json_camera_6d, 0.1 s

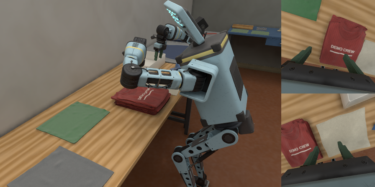R 133 -273 1693, -12 84 52, 55 -38 74, 62. L -34 -116 1402, -13 84 53, 40 -44 80, 104. Base. Camera 813, 0 -88 -47
{"right": {"position": [0.133, -0.273, 1.693], "rotation": [-0.826, -0.375, 0.421, 0.552, -0.381, 0.742], "gripper": 0.062}, "left": {"position": [-0.034, -0.116, 1.402], "rotation": [-0.907, -0.319, 0.275, 0.399, -0.442, 0.803], "gripper": 0.104}, "base": [0.000, 0.000, 0.000]}

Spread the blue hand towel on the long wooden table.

{"right": {"position": [0.134, -0.273, 1.692], "rotation": [-0.826, -0.375, 0.421, 0.552, -0.381, 0.742], "gripper": 0.062}, "left": {"position": [-0.033, -0.116, 1.402], "rotation": [-0.907, -0.319, 0.275, 0.399, -0.442, 0.803], "gripper": 0.104}, "base": [-0.004, -0.037, -0.001]}
